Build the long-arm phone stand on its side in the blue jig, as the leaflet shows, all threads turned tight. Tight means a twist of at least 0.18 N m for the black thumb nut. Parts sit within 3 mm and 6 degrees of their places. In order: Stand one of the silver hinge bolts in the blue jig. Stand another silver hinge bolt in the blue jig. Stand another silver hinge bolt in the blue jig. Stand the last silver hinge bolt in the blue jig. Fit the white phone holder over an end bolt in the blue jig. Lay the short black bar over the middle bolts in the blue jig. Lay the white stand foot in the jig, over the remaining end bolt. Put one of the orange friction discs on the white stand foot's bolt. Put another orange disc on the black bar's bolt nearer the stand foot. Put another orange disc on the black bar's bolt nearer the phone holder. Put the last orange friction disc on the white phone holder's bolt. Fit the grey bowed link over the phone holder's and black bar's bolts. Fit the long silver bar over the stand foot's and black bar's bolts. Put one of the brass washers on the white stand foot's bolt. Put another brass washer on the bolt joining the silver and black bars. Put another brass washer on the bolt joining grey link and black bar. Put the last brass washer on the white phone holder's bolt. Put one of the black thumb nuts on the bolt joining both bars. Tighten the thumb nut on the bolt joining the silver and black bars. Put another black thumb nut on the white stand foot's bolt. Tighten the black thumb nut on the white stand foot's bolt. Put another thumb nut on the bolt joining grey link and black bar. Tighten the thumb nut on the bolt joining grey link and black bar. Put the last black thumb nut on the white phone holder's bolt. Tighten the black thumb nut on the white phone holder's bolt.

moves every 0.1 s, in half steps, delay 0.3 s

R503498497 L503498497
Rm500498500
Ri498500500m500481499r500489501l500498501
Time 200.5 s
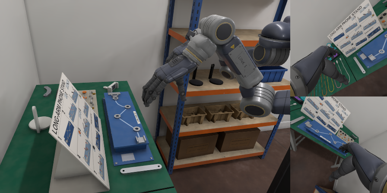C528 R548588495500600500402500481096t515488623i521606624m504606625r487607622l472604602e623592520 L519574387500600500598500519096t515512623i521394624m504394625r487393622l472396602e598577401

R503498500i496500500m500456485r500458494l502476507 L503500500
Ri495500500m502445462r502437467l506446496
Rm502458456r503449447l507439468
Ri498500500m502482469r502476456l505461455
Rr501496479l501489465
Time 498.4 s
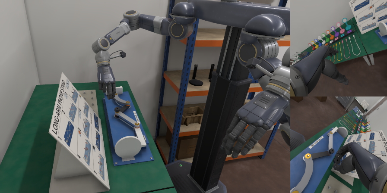C528 R467617470499600500540500409022t515527624i524564626m507564625r490542556l478542551e485544560 L568584356500600500587500550096t515512623i521394624m504394625r487393622l472396602e630596383

R570510428501456499500
R565514427500456500500
R562516434497460500500
R554518446497466500500
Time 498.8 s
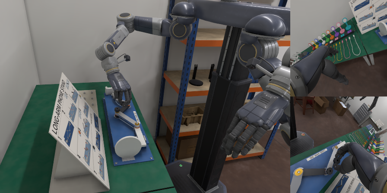C528 R486618452500600501573500431022t515527624i524564626m507564625r490542556l478542551e476546540 L568584355500600500587500550096t515512623i521394624m504394625r487393622l472396602e630596383

R542518462500474500500
R530516479500480500500
R516510491
hold
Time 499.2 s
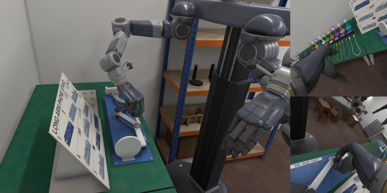C528 R498623439500600500588500453022t515527624i524564626m507564625r490542556l478542551e473550522 L568584355500600500587500550096t515512623i521394624m504394625r487393622l472396602e630596383

hold
hold
hold
hold
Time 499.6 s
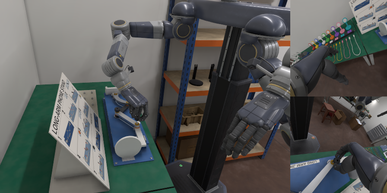C528 R500624438500600500590500457022t515527624i524564626m507564625r490542556l478542551e473551519 L568584355500600500587500550096t515512623i521394624m504394625r487393622l472396602e630596383

R500500503
R499500504
hold
R500498503
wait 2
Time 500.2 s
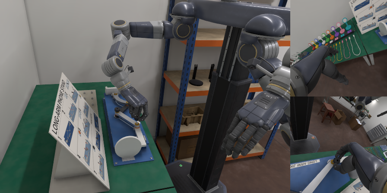C528 R499624438500600500590500457022t515527624i524564626m507564625r490542556l478542551e473552520 L568584355500600500587500550096t515512623i521394624m504394625r487393622l472396602e630596383

R501504501
R501510501
R501510501
R501508501
R501508501
R503506503
